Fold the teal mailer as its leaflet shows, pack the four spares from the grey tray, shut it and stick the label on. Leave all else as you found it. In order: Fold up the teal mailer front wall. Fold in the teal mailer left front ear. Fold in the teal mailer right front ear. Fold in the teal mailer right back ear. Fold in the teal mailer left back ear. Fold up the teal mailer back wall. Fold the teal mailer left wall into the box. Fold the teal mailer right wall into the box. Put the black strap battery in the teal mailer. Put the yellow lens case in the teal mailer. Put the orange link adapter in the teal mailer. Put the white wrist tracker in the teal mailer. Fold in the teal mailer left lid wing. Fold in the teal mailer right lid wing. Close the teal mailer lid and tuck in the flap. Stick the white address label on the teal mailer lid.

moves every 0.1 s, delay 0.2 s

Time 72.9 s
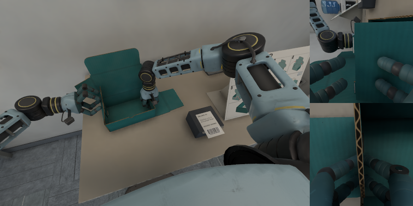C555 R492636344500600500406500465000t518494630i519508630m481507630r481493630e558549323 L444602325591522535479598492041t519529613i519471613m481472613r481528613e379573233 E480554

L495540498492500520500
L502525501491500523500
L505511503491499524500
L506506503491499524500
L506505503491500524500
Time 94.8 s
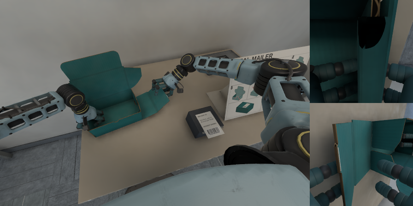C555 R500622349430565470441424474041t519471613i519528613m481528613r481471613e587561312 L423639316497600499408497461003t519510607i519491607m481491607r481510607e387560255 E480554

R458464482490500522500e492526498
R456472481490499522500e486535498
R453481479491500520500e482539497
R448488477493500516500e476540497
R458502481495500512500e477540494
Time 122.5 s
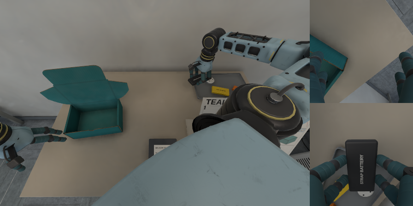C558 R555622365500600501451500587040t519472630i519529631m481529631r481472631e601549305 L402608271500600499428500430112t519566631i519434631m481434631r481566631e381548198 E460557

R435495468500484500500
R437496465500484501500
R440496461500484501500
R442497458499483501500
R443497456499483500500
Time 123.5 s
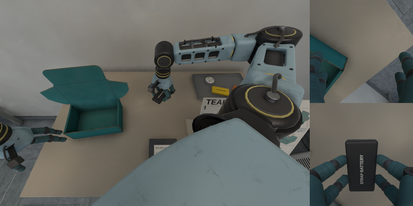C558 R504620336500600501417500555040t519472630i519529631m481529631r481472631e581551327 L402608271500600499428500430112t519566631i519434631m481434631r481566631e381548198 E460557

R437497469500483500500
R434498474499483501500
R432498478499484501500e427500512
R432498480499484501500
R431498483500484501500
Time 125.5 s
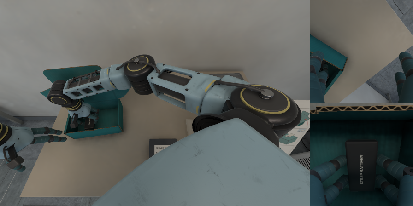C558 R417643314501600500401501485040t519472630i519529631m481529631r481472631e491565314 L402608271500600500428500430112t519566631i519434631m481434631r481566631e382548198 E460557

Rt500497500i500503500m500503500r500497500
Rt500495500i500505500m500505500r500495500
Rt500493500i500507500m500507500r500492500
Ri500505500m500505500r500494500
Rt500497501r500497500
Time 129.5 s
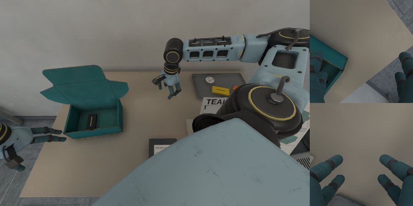C558 R517621346499600500444500583055t519464631i519536631m481536631r481464631e589550321 L402608271500600499428500430112t519566631i519434631m481434631r481566631e381548198 E460557

R566505522500522499500
R568506515501521499500
R570507511500521499500
R570507509501521499500e518498469
R570507509500521499500e515499472
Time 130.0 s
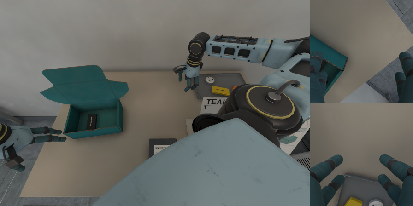C558 R543623358499600500472500596055t519464631i519536631m481536631r481464631e599549308 L402608271500600499428500430112t519566631i519434631m481434631r481566631e381548198 E460557

R569508510501521500500e512500476
R568510510500521500500e509500482
R568513511500521499500e505500490
R564514511500521499500e502502496
R554513510500517499500e500503500 Le499501500
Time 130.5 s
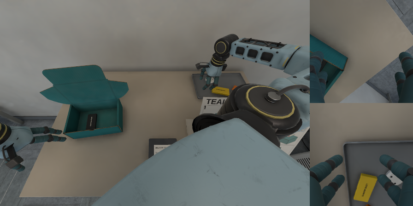C558 R572627362499600500502500600055t519464631i519536631m481536631r481464631e605548297 L402608271500600499428500430112t519566631i519434631m481434631r481566631e381548198 E460557

R540510507501513499500
R523505504501508499500
R510502501
hold
hold
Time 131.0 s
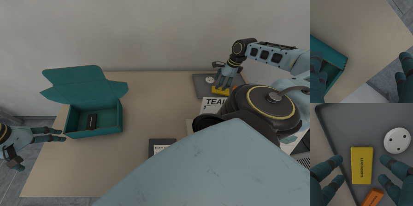C558 R593632366499600500525501597055t519464631i519536631m481536631r481464631e605549296 L401608271500600499428500430112t519566631i519434631m481434631r481566631e381548198 E460557

hold
hold
hold
R498499498
hold
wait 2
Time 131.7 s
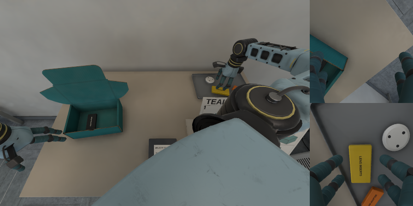C558 R594632367500600500526500597055t519464631i519536631m481536631r481464631e605549296 L402608271500600499428500430112t519566631i519434631m481434631r481566631e381548198 E460557

R500518497
R502536496500499500500
R502541496
R502533497
R501518498
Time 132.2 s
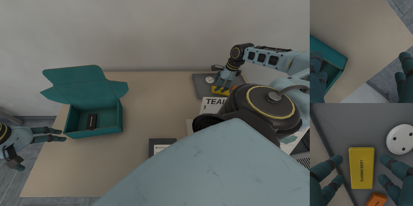C558 R594639366500600500525500597055t519464631i519536631m481536631r481464631e604549298 L402608271500600499428500430112t519566631i519434631m481434631r481566631e381548198 E460557

hold
R500501498
Rt500505500i500495500m500495500r500505500
hold
Rt500505500i500495500m500495500r500505500
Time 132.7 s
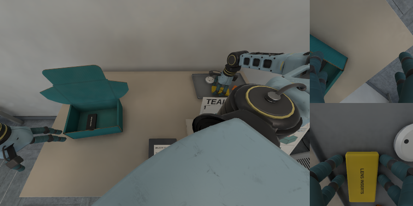C558 R594645366500600500525500597055t519464631i519536631m481536631r481464631e603550301 L402608271500600499428500430112t519566631i519434631m481434631r481566631e381548198 E460557

Rt500504500i500496500m500496500r500505500
Rt500505499i500493499m500493499r500507499
Rt500510498i500485497m500485497r500514497
R500498499t500513497i500479495m500479495r500520495
R500493499t500513497
R500486499
R500475498t500512497i500481495m500481495r500518496
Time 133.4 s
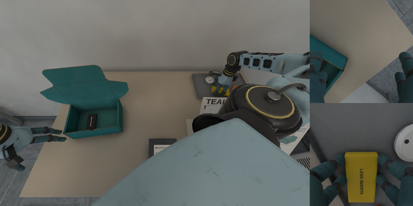C558 R594645366500600500525500597045t519470631i519531631m481531631r481470631e603550301 L402608271500600499428500430112t519566631i519434631m481434631r481566631e381548198 E460557

R500467498t500511497i500482495m500482495r500517496
R500472498i500482496m500482496
R499483499
Ri500481495m500481495
Rt500512497r500518495
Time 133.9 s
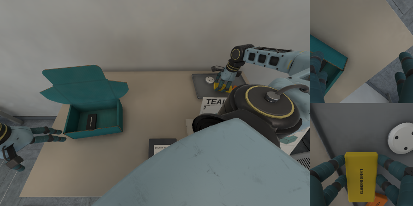C558 R594636365500600500525500597044t519470631i519531631m481530631r481470631e605549297 L402608271500600499428500430112t519566631i519434631m481434631r481566631e381548198 E460557

Ri500480495r500519495
R500498499m500480495
R489493497500496500500e500503496
R470484493500489500500
R451476490500483500500
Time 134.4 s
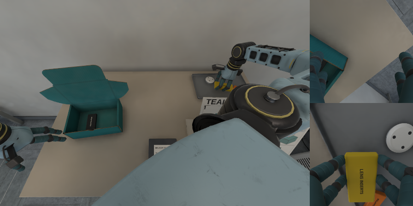C558 R594635365500600500525500597044t519470630i519531631m481530631r481470631e605548296 L402608271500600499428500430112t519566631i519434631m481434631r481566631e381548198 E460557

R440473489500479500500
R435475489500478500500
R433480490500477500500
R432485491500477500500
R431489492500477500500
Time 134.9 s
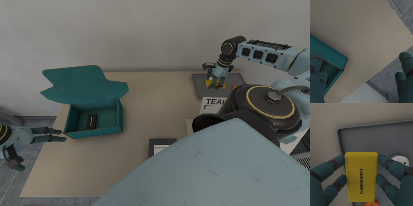C558 R576627363500600500503500600044t519470630i519531631m481530631r481470631e605548296 L401608271500600499428500430112t519566631i519434631m481434631r481566631e381548198 E460557

R430491493500477500500
R430491493500477500500
R431492489499477501500
R432492484499477501500
R436494475500477501500
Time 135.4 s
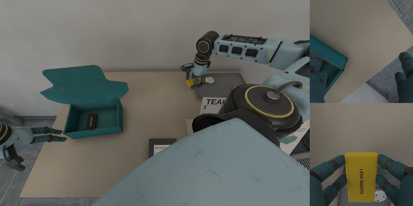C558 R547622360501600501471500596044t519470630i519531631m481530631r481470631e599548307 L402608271500600499428500430112t519566631i519434631m481434631r481566631e381548198 E460557

R440495465500477501500
R445497457500477501500
R447497453500477501500
R448497452500477500500e469502527
R448498452500478500500e462500530
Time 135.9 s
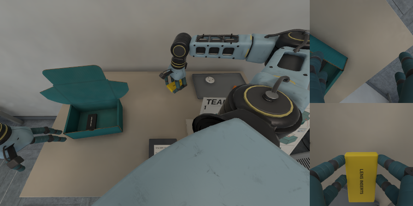C558 R521620350501600500441500581044t519470630i519531631m481530631r481470631e590550320 L402608271500600499428500430112t519566631i519434631m481434631r481566631e381548198 E460557

R448498453499478500500
R447498454499477500500
R445498458499477501500
R441498462500477501500
R438498467500477501500
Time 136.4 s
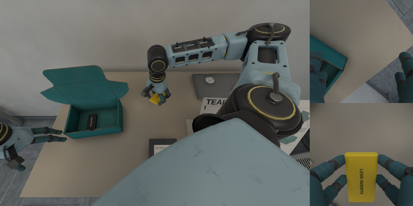C558 R499620331501600500418501558044t519470630i519531631m481530631r481470631e574551331 L402608271500600499428500430112t519566631i519434631m481434631r481566631e381548198 E460557

R436498470500478501500e426503514
R435498474499477501500e425501507
R433498478499477501500e427500501
R432499483500477501500
R431499488500478501500
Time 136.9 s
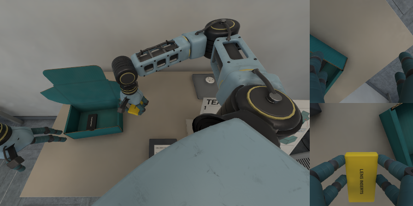C558 R474619317501600500404501528044t519470630i519531631m481530631r481470631e546552339 L402609271500600499428500430112t519566631i519434631m481434631r481566631e382548198 E460557

R432502493500478501500
R434509495500479501500
R445523497500482502500
R463541499500488502500
R481554500e479525485
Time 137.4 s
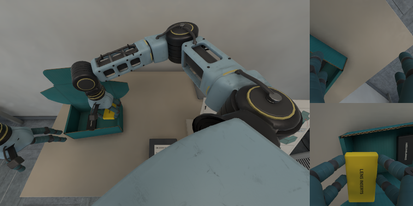C558 R446620312502600500400502496044t519470630i519531631m481530631r481470631e517554335 L402608271500600499428500430112t519566631i519434631m481434631r481566631e382548198 E460557

R494558501e487526488
R500551502501499501500
R502539502
R502526502t500506499i500490498m500490498r500509498
Rt500501500i500501500m500501500r500501500
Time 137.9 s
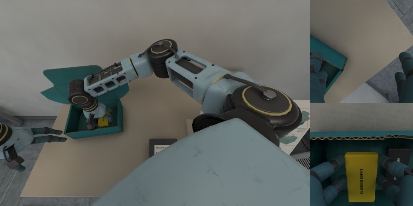C558 R436640311501600500401501485044t519470630i519531631m481530631r481470631e507563328 L402608271500600500428500430112t519566631i519434631m481434631r481566631e382548198 E460557

Rt500498500i500502500m500502500r500498500
Rt500496500i500504500m500504500r500496500
Rt500492500i500507500m500507500r500492500
hold
Ri500504500
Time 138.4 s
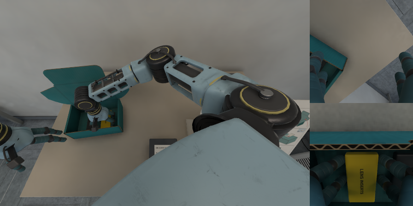C558 R436646312501600500401501485050t519468630i519533631m481533631r481467631e507566327 L402608271500600500428500430112t519566631i519434631m481434631r481566631e382548198 E460557

Rr500498500
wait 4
R502500500
R503500500
hold
hold
hold
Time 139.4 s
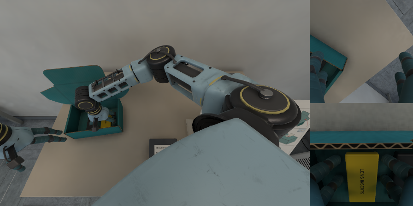C558 R436646312501600500401501485062t519461630i519539631m481539631r481461631e507566327 L402609271500600500428500430112t519566631i519434631m481434631r481566631e382548198 E460557

hold
R501484500
R501468500500500501500
R502449500
R505440501500502501500t500506500i500495500m500495500r500505500e511471512
R520442504500506500500e521471516
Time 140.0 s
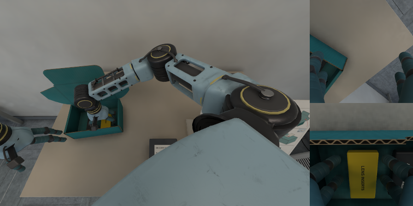C558 R436643312500600500401500485062t519461630i519539631m481539631r481461631e508565328 L402609271500600500428500430112t519566631i519434631m481434631r481566631e382548198 E460557

R537452508499512500500i500495500m500495500r500505500e536474520
R554469511499518500500t500504500i500495500m500495500r500505500
R564483515499522500500i500495499m500495499r500505499
R569493516499524499500i500497500m500497500r500503500
R571497517499524499500t500505500i500493499m500493499r500507499
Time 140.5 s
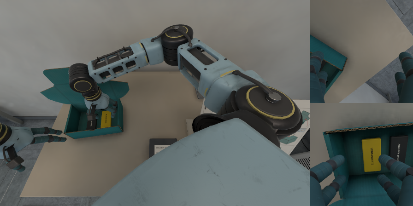C558 R446622314499600500400499496050t519467631i519534631m481534631r481466631e519554336 L402608271500600500428500430112t519566631i519434631m481434631r481566631e382548198 E460557

R571500518500524498500t500500501i500500501m500500501r500500501
R571502519500525498500e571495498
R570503521500525499500t500498500m500502500
R569503523499525499500m500501500
R567503527499525499500i500501500r500499500
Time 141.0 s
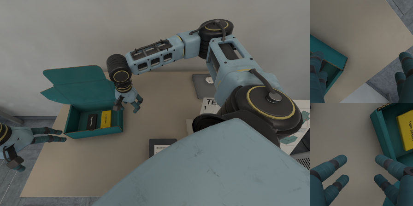C558 R473620321499600500404499529044t519470631i519530631m481530631r481470631e548552339 L402608271500600500428500430112t519566631i519434631m481434631r481566631e382548198 E460557

R565503531499525499500
R562503536500525499500
R560502540500525499500
R559502542500525499500
R559502542500524499500
